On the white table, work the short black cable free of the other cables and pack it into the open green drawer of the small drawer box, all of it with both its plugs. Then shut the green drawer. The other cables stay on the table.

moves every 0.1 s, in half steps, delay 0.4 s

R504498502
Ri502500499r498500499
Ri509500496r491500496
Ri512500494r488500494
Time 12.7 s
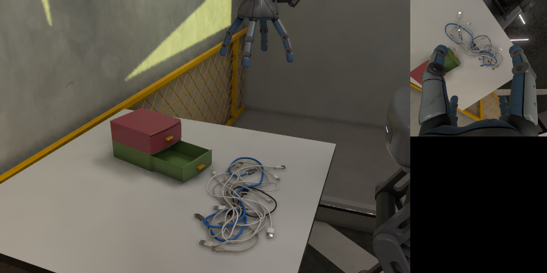C525 R530555466500600500463500407126t500427623i572500623m500572623r428500623e594477453

Ri520500487r480500487
hold
Ri511500492r489500492
hold
Ri502500498r498500498
Rt500501500m500499500
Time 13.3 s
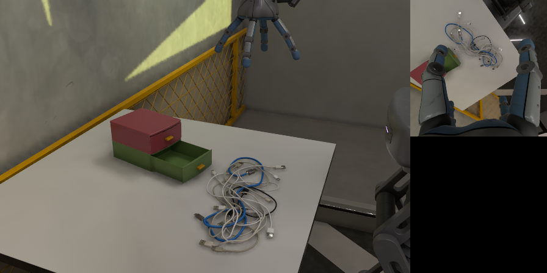C525 R530555466500600500463500407126t500427623i588500615m500572623r412500615e594477453

R505506498500504500500t500512500m500488500
R508518497500512500500i502500498r498500498
R512530495500518500500t500510499m500490499
R514538494499522502500t500507499m500490499
R514542494499524502500t500506500m500489500
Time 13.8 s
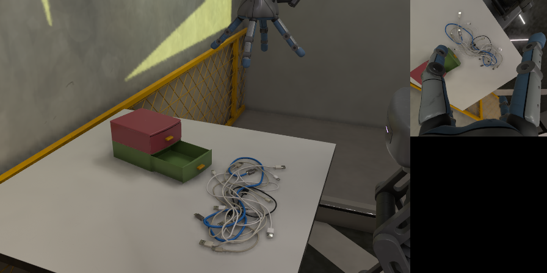C525 R530555466500600500462500407126t500429623i594500611m500571623r406500611e594477453

R514544494500526500500t500506500m500488500
R514544494500526500500t500506500m500488499
R514542494500526500500t500507500m500488496
R514542494500524500500t500507500m500488492
R514544494500524500500t500508500m500487489
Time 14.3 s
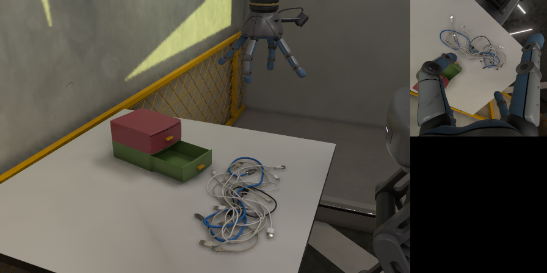C525 R533566465500600500445500416094t500444623i593500611m500552623r407500611e593477453

R512544493500524500500t500508498m500488492
R512544493500524500500t500509495m500489496
R514546494500526500500t500510492m500490499
R514546494499526502500t500512490m500487499
R513548495499524502500t500510493m500494499
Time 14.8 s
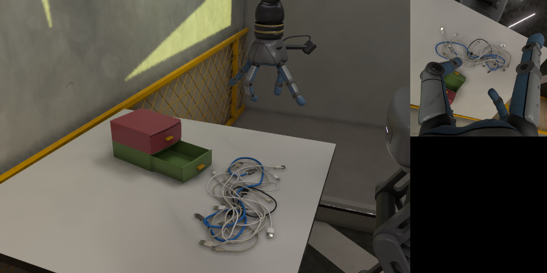C525 R536579462500600500427500432063t500456623i593500611m500532614r407500611e590479453

R512550495500524500500t500508496m500494499
R512552495500524500500t500506499
R512554495500526500500t500505500m500497500
R512556495500526500500t500506500
R512560495499524502500t500506500
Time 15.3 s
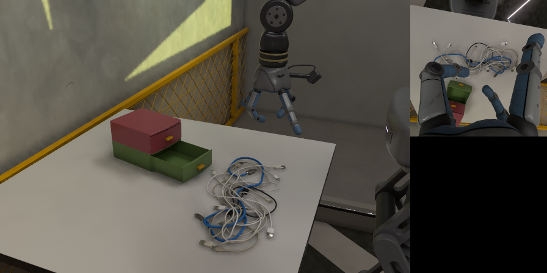C525 R539592460500600500413500451032t500472612i594500611m500518611r406500611e585483453

R512562495499524502500t500505500
R512566495500524500500t500505500
R511568496502524501500t500501499m500497499
R509568495502524501500t500503497i500500499m500492496r500500499
R509566495500524500500t500501500i503500497m500500501r497500497
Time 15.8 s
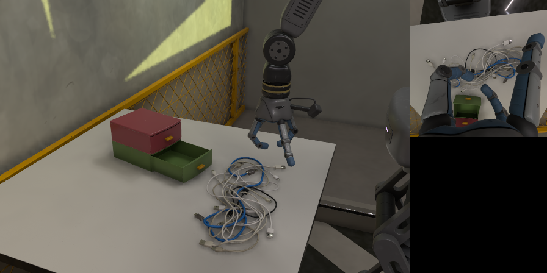C525 R541609459500600500404500474020t500481611i594500611m500515611r406500611e577491454

R511562496499522502500m500503501
R508550497499518502500i503500497m500504502r497500497
R505536498500512500500i503500497r497500497
R504520500500508500500
R504506500
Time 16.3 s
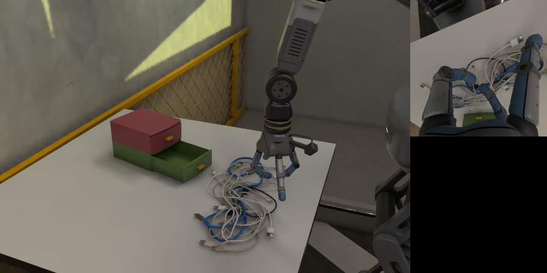C525 R543628457501600500400501497013t500485610i592500612m500512610r408500612e567505454

hold
hold
hold
hold
hold
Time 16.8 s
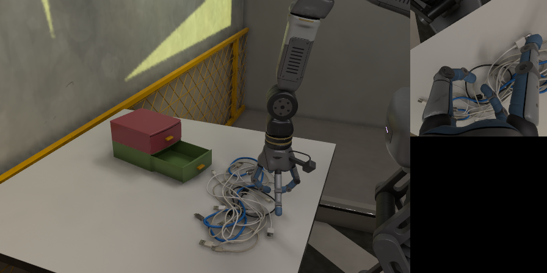C525 R544636456500600500400500506016t500485611i592500612m500514611r408500612e564513454

R504496502
hold
R501496503
hold
R502498501
R504502500
R506514501
R508526502
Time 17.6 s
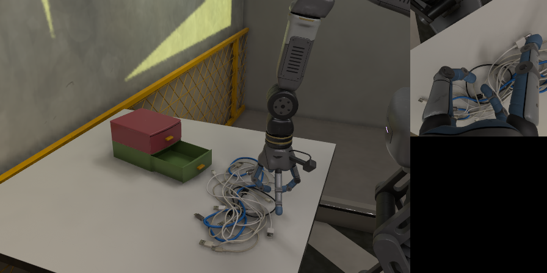C525 R544635457500600500400500505016t500485611i592500612m500514611r408500612e564512454

R508532502
R509528500
R506522501
R504518500
R502514501
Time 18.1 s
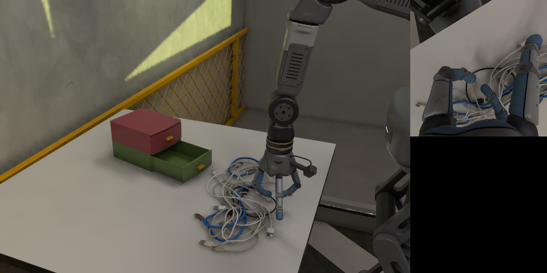C525 R545640457500600500400500505016t500485611i592500612m500514611r408500612e563515454

R502512501
R502506501
hold
hold
R504498502
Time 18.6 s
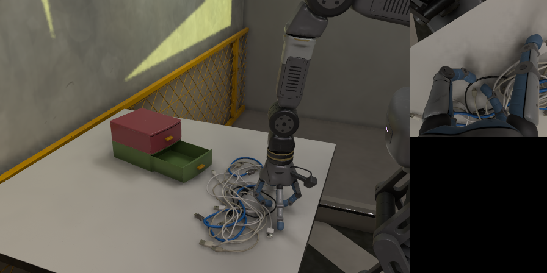C525 R546646457500600500400500505016t500485611i592500612m500514611r408500612e562521454

R504500502
R502504501
R502504501
R502502501i503500497r497500497
Ri504500497
Rr496500496
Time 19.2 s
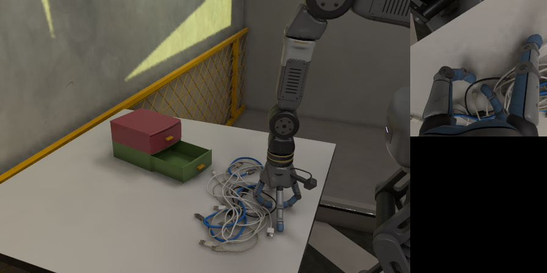C525 R546647457500600500400500505016t500485611i592500612m500514611r408500612e561523455

Ri504500496m500501501
R502502501t500500501i504500496r495500496
R502506501r495500495
R500508500i502500498r495500495
Rr497500497
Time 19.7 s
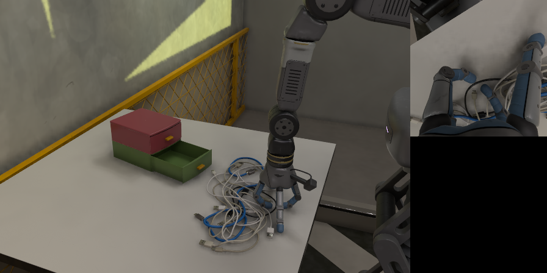C525 R546647457500600500400500505015t500485611i594500610m500514611r407500612e561523455

Rt500499502i502500498m500502502r498500498
hold
Ri503500497
Rt500503502m500497502
Rt500503501i502500498
